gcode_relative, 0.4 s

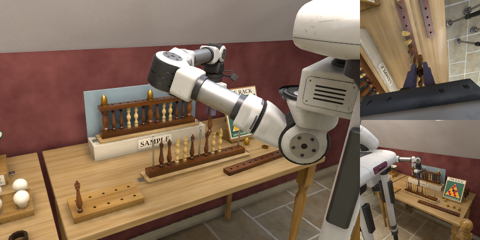R 642 -256 249, 0 0 -100, -92 39 0, 16. Base. Camera 81 684 635, 56 -74 -36, -79 -61 3

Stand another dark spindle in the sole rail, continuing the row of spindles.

G91 G1 X-7.7 Y-91.5 Z8.3 A0.0 B0.0 C0.0 S0.1
